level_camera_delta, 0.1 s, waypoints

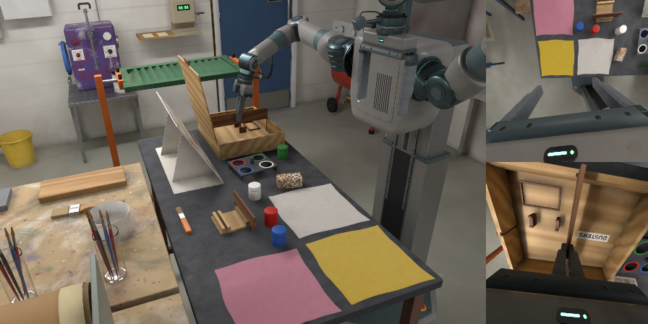R -50 689 1718, -22 97 -9, 35 0 -94, 6. L 331 350 952, 0 100 0, -45 0 89, 128. Base. Camera 791, -2 47 88, 100 4 0

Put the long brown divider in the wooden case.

R499504499500500500494 L499500500500500500500 B500500500
